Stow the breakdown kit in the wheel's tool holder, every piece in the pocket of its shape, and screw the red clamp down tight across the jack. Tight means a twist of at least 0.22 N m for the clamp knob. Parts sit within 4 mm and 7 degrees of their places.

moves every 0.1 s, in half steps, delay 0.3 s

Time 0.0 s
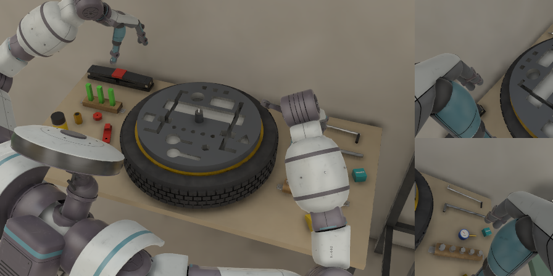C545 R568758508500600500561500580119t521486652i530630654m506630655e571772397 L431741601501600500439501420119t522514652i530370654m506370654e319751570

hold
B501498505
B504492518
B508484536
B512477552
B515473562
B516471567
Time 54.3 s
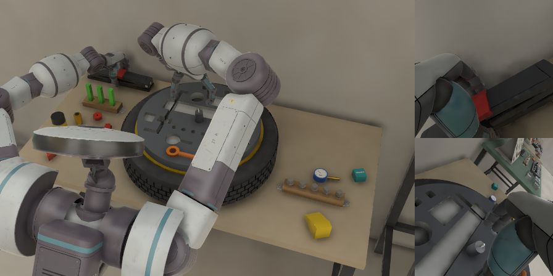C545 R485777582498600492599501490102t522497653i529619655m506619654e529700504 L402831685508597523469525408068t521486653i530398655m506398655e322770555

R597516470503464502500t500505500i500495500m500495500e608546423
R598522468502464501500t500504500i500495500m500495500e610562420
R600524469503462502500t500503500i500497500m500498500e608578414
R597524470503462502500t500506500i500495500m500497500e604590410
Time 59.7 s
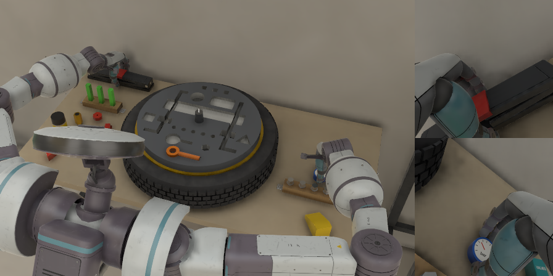C545 R598833547500600501518499598046t522524653i530590655m506590654e595757408 L402830685508597523469525408068t521486653i530398655m506398655e322770555

Rt502524494i500486496m500493497
Rt503533491i500481494m500490496
hold
R499486502t503532492i499480495m500488497
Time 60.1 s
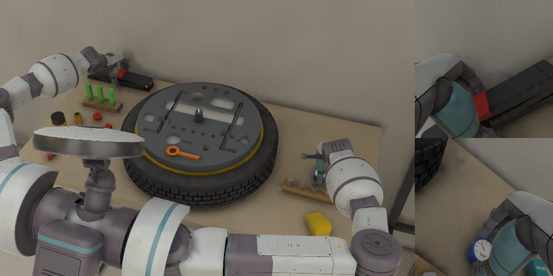C545 R598833547500600501518499598043t521524653i530588655m506588655e595757408 L402830685508597523469525408068t521486653i530398655m506398655e322770555

R497464501
R486440501t503532491
R467424502500502500500e501482498
R442422504
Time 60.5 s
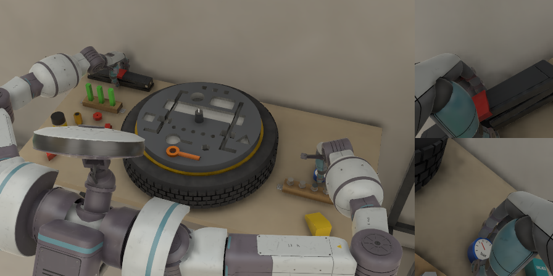C545 R598832547500600501518499598040t521527653i530586654m506587654e595757408 L402830685508597523469525408068t521486653i530398655m506398655e322770555

R424430505498502499500
R412440505497502501500
R411442507500502500500
R409444506500502500500e498480524
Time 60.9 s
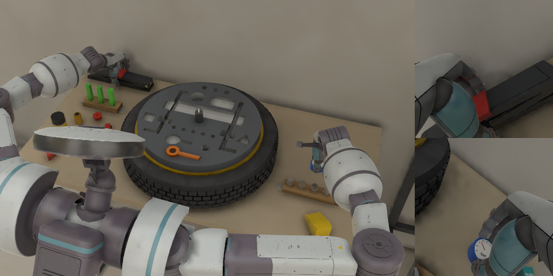C545 R591818548500600502519498598040t522527653i530587655m505587655e595754407 L402830685508597523469525408068t521486653i530398655m506398655e322770555

R409444506500504500500e499472527
R409442506
R409444506499502502500
R407448505499502502500
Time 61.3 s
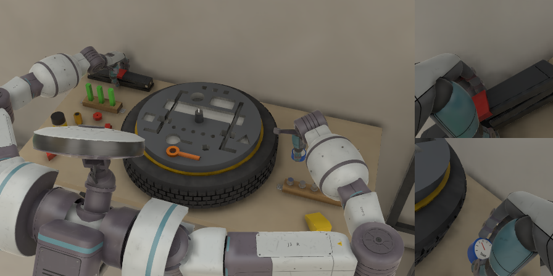C545 R573806549501600501521498598040t522527653i530587655m505587655e595752410 L402830685508597523469525408068t521486653i530398655m506398655e322770555

R405452506
R402460506498502499500e493460553
R398472506498504499500e492472562
R395480507e489482572
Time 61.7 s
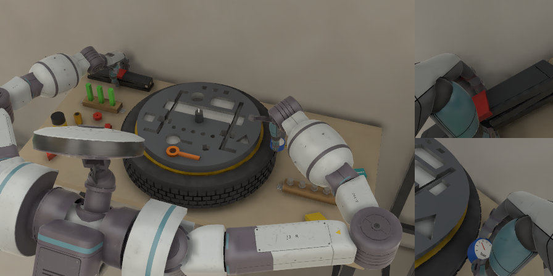C545 R553794550500600501523499597040t522527653i530587655m505587655e595746417 L402830685508597523469525408068t521486653i530398655m506398655e322770555

R395490507499502502500
R395490507
R393490506500502500500e477470581
R393490506500504500500e469462586
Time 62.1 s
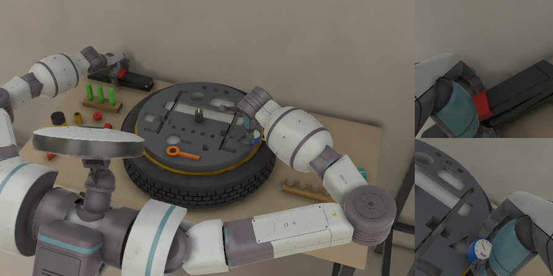C545 R532788551501600501525499597040t522527653i530587655m505587655e593741430 L402831685508597523469525408068t521486653i530398655m506398655e322770555

R393490506e465460586
R395488507e462466587
R395490507500502500500e455466592
R393490506e448462592
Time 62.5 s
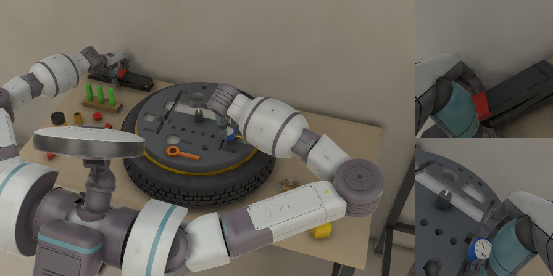C545 R510786552501600501527499596040t522527653i530587655m505587655e588735447 L402830685508597523469525408068t521486653i530398655m506398655e322770555

R393492506500502500500e441462591
R398498506499502502500e439472587
R403512505499502502500e436480585
R426528504500502500500e450492568
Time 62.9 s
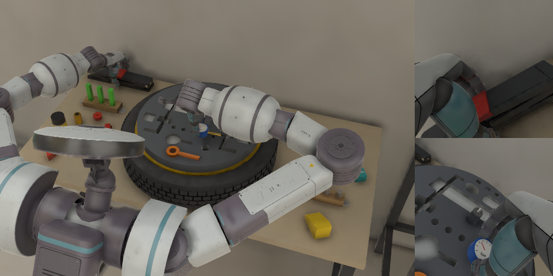C545 R487784554501600501528499596040t522527653i530587655m505587655e579727466 L402830685508597523469525408068t521486653i530398655m506398655e322769555

R460542502
R487540499
R500522500
hold
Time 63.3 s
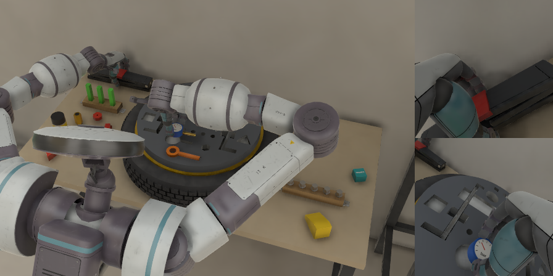C545 R468786555500600501530499595040t522527653i530587655m505587655e567722483 L402830685508597523469525408068t521486653i530398655m506398655e322769555

R500498500
R498498499
hold
hold
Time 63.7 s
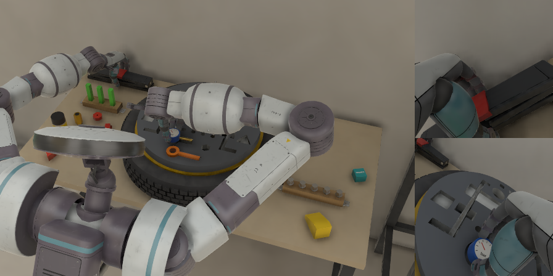C545 R466792555500600501530499595040t522527653i530587655m505587655e566725486 L402830685508597523469525408068t521486653i530398655m506398655e322770555

R500502500500498500500
R499506502498494499500
R499508502
R499508502
R500508500
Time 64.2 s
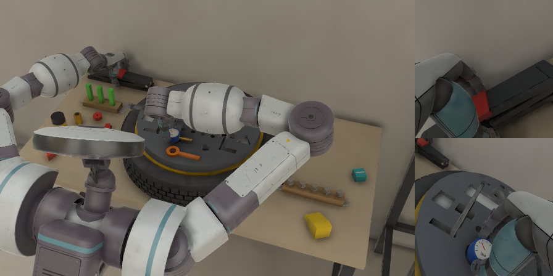C545 R466792555500600501530499596040t522527653i530587655m505587655e566725486 L402830685508597523469525408068t521486653i530398655m506398655e322770555

R500508500
R500508500
R500508500
hold
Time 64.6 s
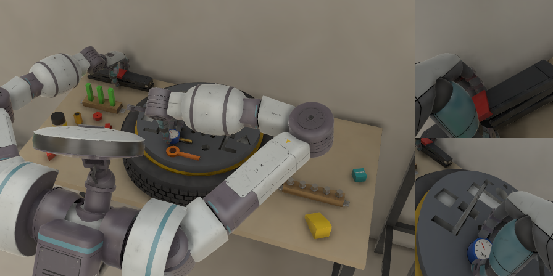C545 R466794555501600500527500596040t522527653i530587655m505587655e566726487 L402830685508597523469525408068t521486653i530398655m506398655e322770555

R500502500
hold
hold
Rt501531491i499479494m501488496 L499498502
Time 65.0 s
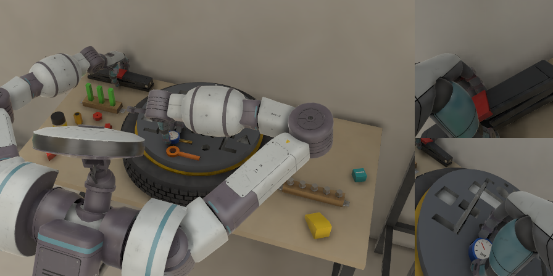C545 R466795555501600500528500596040t522527653i530587655m505587655e566727487 L402830685508597523469525408068t521486653i530398655m506398655e322770555

R500500500 L498496503500498500500t500497500i500501500m500502500
Lt500493500i500504500m500506500
hold
Li500505500m500506500
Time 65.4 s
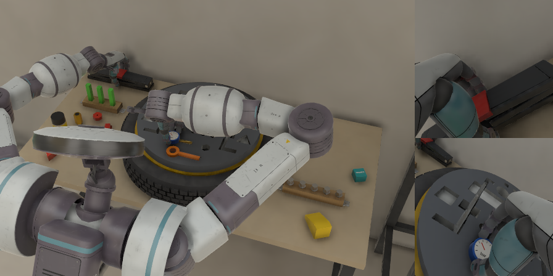C545 R466795555501600500528500596040t522527653i529587655m505587655e566727487 L402830685508597523470525408068t521486653i530398655m506398655e322770555

Lt500496500i500505500m500506500
Li500506500m500506500
Lt500497500i500506500m500501500
Lt500502500i500506500m500500499
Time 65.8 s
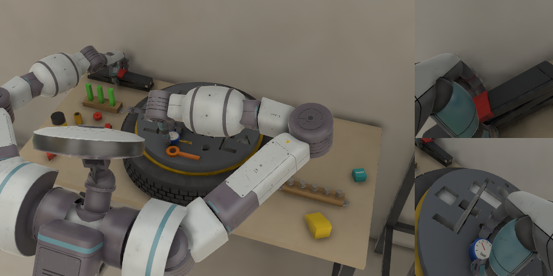C545 R466795555501600500528500596040t522527653i529587655m505587655e566727487 L402830685508597524470525408056t521480653i530403655m506405655e322769556

Lt501489498i500507498m500506498
Lt502477496i499514497m500510497
Lt503467492i499520495m500513497
L498498492
L494496485500500500500i500521495m500513496
L493494480m500514496
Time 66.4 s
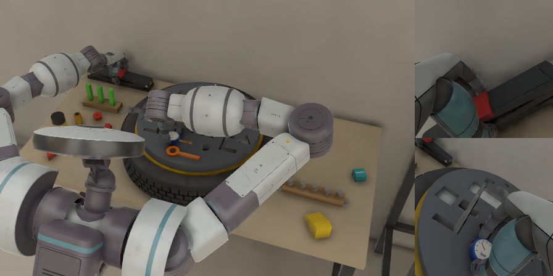C545 R466795555501600500528500596040t522527653i529587655m505587655e566727487 L402830685508597523470525408049t521477653i530408654m506407654e323769556

R500498500501498498500 L491496479
Rt500531491 L491498479
L492498482t501477495i500516497m500510498
L495500488t500492499i500505499m500503499
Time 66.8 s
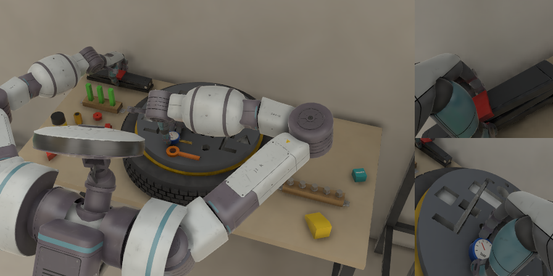C545 R466795555501600500528500596040t522527653i529587655m505587655e566727487 L401830683508597523470524408048t521476653i530408654m506407654e321769555

Lt499500500i500499500m500499500
Lt500501500
Lt500501500
Lt500501500i500501500m500500499
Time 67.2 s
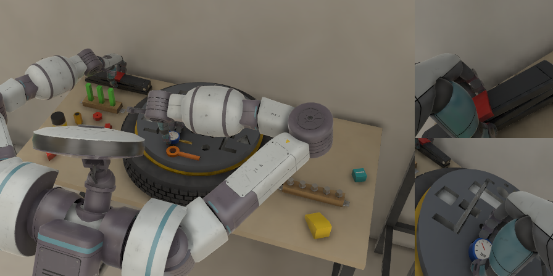C545 R466795555501600500527499596040t522526653i529587655m505587655e566727487 L400830680508597523470524408050t521477653i530406655m505405655e317769553

Lt500503500i500499500m500498500
L498498499t500508500i500494500m500494500
Lt500509500i500491500m500491500
Lt500506500m500494500
R500500500 Li500498500m500498500
Lm500501500
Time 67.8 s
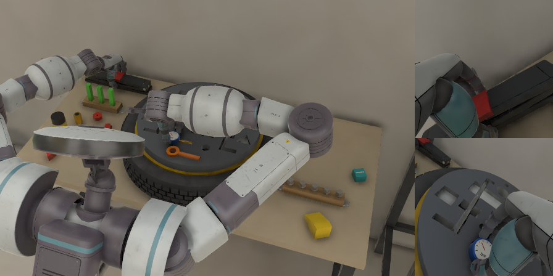C545 R466795555501600500527499596040t522526653i529587655m505587655e566727487 L400830679508597523470524408061t521482653i530401655m505401655e317769553

Rt499531491 L500500500497500501500
L499498502491500504500
L500496504483500506500
L501496507474500509500
L502494508469500510500
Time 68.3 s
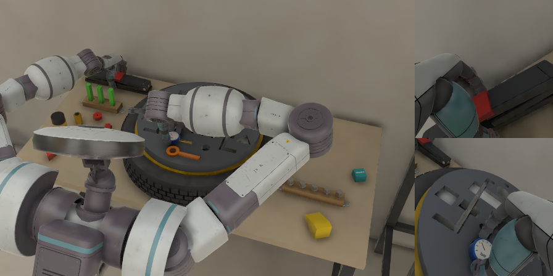C545 R466795555501600500527499596040t522526653i529587655m505587655e566727487 L400830679508597523470524408069t521487653i530397655m505397655e317769553

L502492508466500511500e569476532
L503492506468500512500
L502494505472500512500
L500496504477500508500
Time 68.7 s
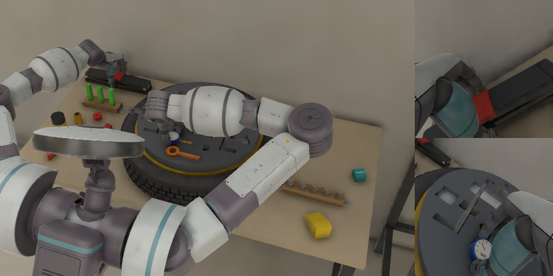C545 R466795555501600500527499596040t521526653i529586655m505587655e566727487 L400829680502600506469507405069t521487653i530397655m505397655e325767557

L500498504488500505500
L499498502496498502500
hold
hold
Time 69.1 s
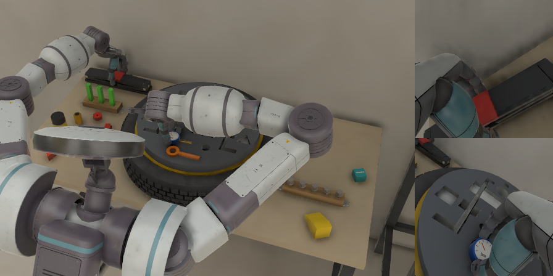C545 R466795555501600500527499596040t521526653i529586655m505587655e566727487 L400828680496599485469485406069t521487653i530397655m505397655e340764563

L501500503
Rt499524494i500485496m501491497 L502500504502502501500t500498500i500502500m500502500
Rt499508499i500495499m500497499 L502500504t500495500i500505500m500505500
Rt500499500i500501500m500501500
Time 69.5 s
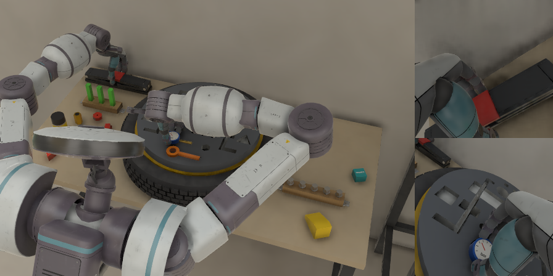C545 R466795555501600500527499596040t521526653i529586655m505587655e566727487 L400828680495599484470483406069t521487653i530397655m505397655e341763563

Lt500495500i500505500m500505500
Ri500501500m500501500 Lt500496500i500505500m500505500
Rt499500500i500501500m500501500 Lt500496500i500505500m500505500
Rt500498500i500503500m500503500 Lt500497500i500505500m500505500
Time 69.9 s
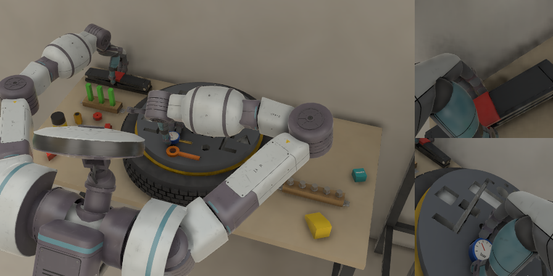C545 R466795555501600500527499596042t522524653i529587655m505587655e566727487 L400828681494599484469483406061t521483653i530401655m505401655e342764563

Rt500494500i500507500m500507500 Lt500496500i500506500m500505500
Rt500493500i500508500m500508500 Li500504499m500502499
Rt500496500i501506500 Lt501484497i500511498m500505498
Rt500499500m501503500 Lt502472494i499517496m501509497
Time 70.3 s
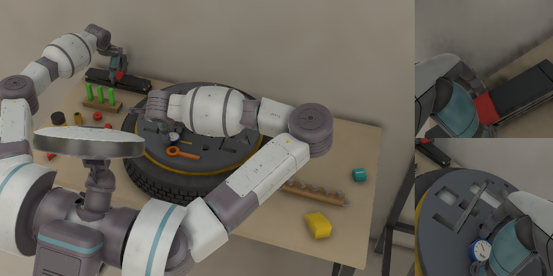C545 R466795555501600501527499596045t521523653i529589655m505589655e566727487 L400828681494599485469484406052t521479653i530406655m505406655e342764563

Rt500501500 Lt503469492i499520495m501510497
R500496500 L500496500t503468492i499522495m501512497
R500476500e499480493 L500476500m500512497
R502452497500502500500t500499500i500501500m500501500e501470487 L500452500
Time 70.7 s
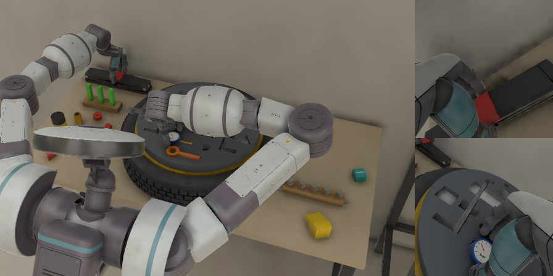C545 R466795555501600501527499596059t521518653i530597655m505597655e566727487 L400828681494599484469484406049t521477653i530408655m506407654e342764563

R516432488502504501500t500496500i500504500m500504500e510468471 L505418496
R534430476501508503500e520474456 L514394487
R564456460501516503500e540488438 L531386474500500500500
R588494446498522503500e552510424 L545400461497500501500
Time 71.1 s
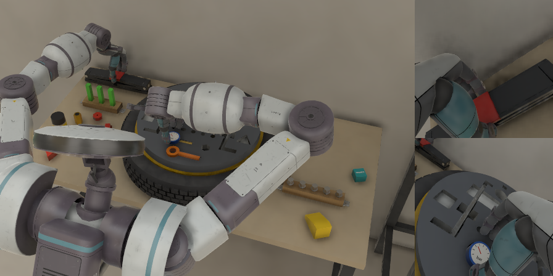C545 R466791556501600500527499596059t521518653i530597655m506598655e566724486 L400826681494599484469483406048t522476653i529408655m506407655e341762563

R599518443498524503500e560526414 L553418454
R601520444498524503500e559532409 L555432451496500502500
R599516443499524502500e554530404 L554430450
R598516441497524501500e548530403 L552428449496500500500
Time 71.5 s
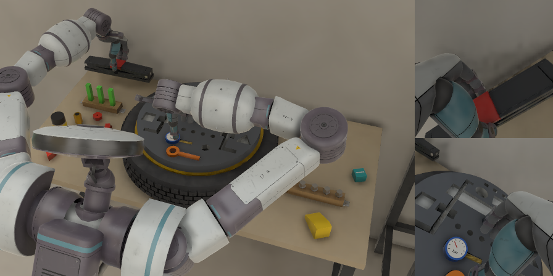C545 R477782548499600501537500593066t521515653i530601655m506601655e573722473 L405807676495599484469483406048t522476653i529408655m505407655e340753563

R598516441497524501500e544536403 L553430447496500500500
R599518443499524502500e537538399 L557436447
R598518445499524502500e535540393 L561440445496500502500
R599520443496524502500e527544396 L561444445495500502500
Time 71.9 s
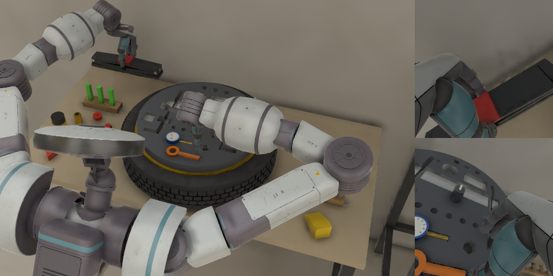C545 R498786537497600500553502585066t521515653i530601655m506601655e585729453 L416795666494598482470481407048t522476653i529408655m505407655e339747562

R599520443496524502500e521544395 L562444443
R597522442497524501500e516546394 L560448442497500501500
R594522443497524501500e510546398 L562454439497500501500
R596524444497524501500e504548399 L564458440496500500500
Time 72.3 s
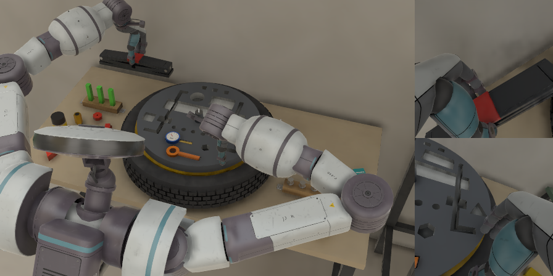C545 R519790526494600500567504575066t521515653i530601655m506601655e593738430 L428785655493598479470478407048t522476653i529407655m505407655e342741562

R596524444497524501500 L564462440495500502500
R596524444497524501500 L566460441e533474503
R596524444496524502500 L567462439497500501500
R596524444496524502500 L565460438496500500500e536474502
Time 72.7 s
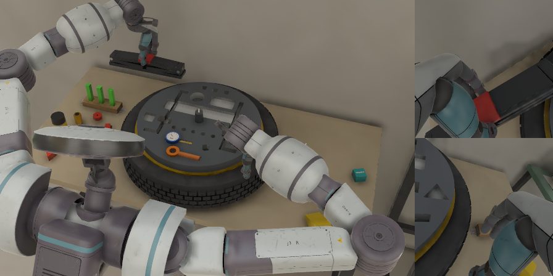C545 R539795515492600499578507562066t521515653i530601655m506601655e595748408 L441778642493597477470476408048t522476653i529407655m505407655e345737562

R596524444497524501500 L565460438495500502500e541470500
R595524446497524501500 L564460440e541472500
R598526445497524501500 L564462440497500501500e543478501
R595526446497524501500 L564460440497500501500e546476501
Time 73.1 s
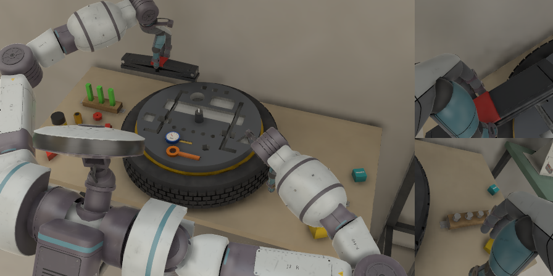C545 R560801503490599498588510547066t521515653i530601655m506601655e592757388 L455772630492596475470474408048t522476653i529407655m505407655e352732563

R583538451497522501500 L565460438495500502500e551474499
R567552460497518501500 L564462440e548476497
R540560474498510499500 L566464441497500501500e549474495
R515554490 L566464441497500501500e553476496
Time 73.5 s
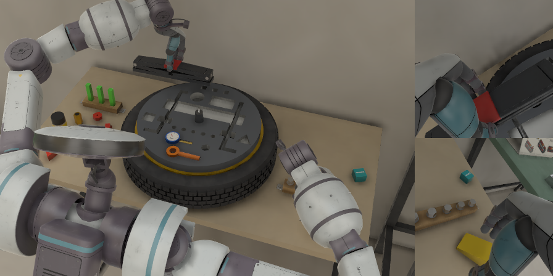C545 R580806492488599498594513531066t521515653i530601655m506601655e588764373 L468766617491596473470471409048t522476653i529407655m505407655e360728563

R501532498 L564462440496500500500e554474494
R498510499 L561466441495500502500e552480493
L556484447e549488495
L548510456497500501500e533502498
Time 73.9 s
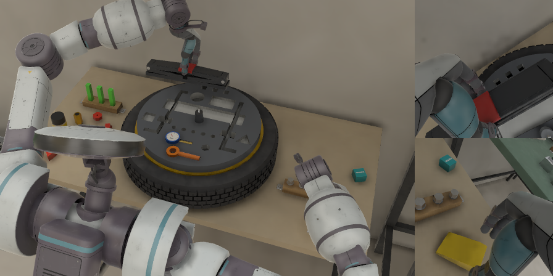C545 R590818487487599497596514523066t521515653i530601655m506601655e585766367 L482761604491595471471469410048t522476653i529407655m505407655e370723562

L526546474e513520505
L509570489e499534511
L497582501e487536511
L497578501e490536510
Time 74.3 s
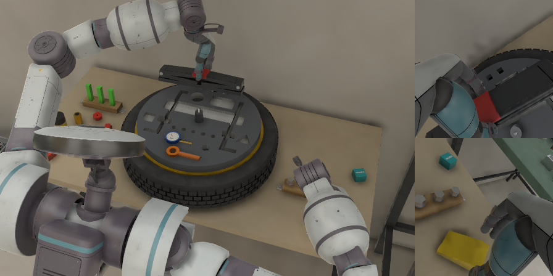C545 R590819487487599498597513523066t521515653i530601655m506601655e585766367 L494760593490594468471467410048t522476653i529407655m505407655e380721562

L499562497e495532509
L502542497e494526506
L499516497e495508502
Le500500500
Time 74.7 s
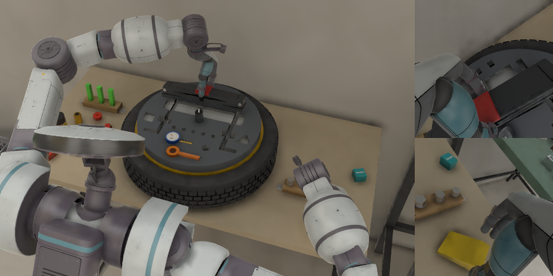C545 R589819487487599497597513523066t521515653i530601655m506601655e585766367 L495777592490594468471466411048t522475653i529407655m505407655e379729564

Re501496503 L497488501
hold
hold
hold
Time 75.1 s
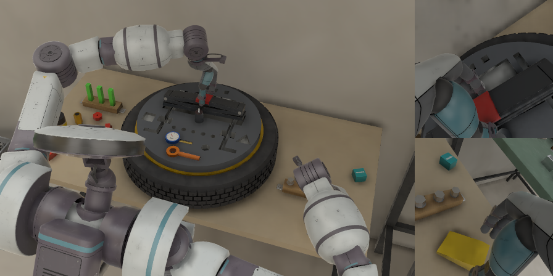C545 R590819487487599498597513523066t521515653i530601655m506601655e585766367 L495785592490594468471466411048t522475653i529407655m505407655e378733565

hold
L499486497
R498496495
L499486497
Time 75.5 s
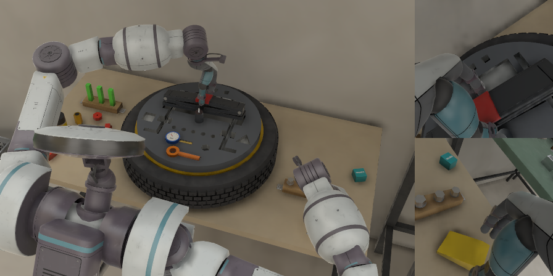C545 R590819487487599497597513523066t521515653i530601655m506601655e585766367 L495785592490594468471466411048t522475653i529407655m505407655e378733565

R499498497
hold
hold
R499500497
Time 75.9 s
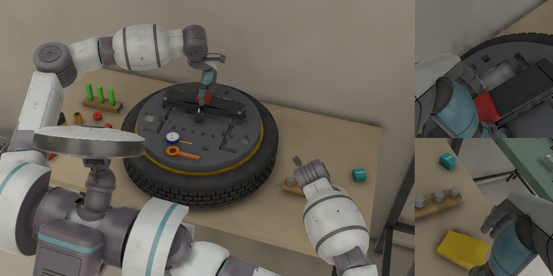C545 R589819487487599498597513523066t521515653i530601655m506601655e585766366 L495784592490594468471466411048t522475653i529407655m505407655e378733565

R498504496
R498508496499500502500
R499510497
R498510499 L498492499502502501500
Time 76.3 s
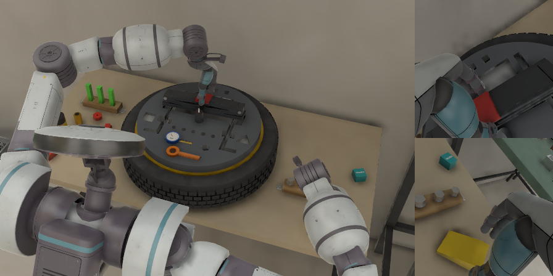C545 R589819487487599498597513523066t521515653i530601655m506601655e585766366 L495784592490594468471466411048t522475653i529407655m505407655e378733565

R498510499 L498494499502504501500
R499508497 L498498499502504501500
R499508497 L501498498
R499510497 L501498498502502501500
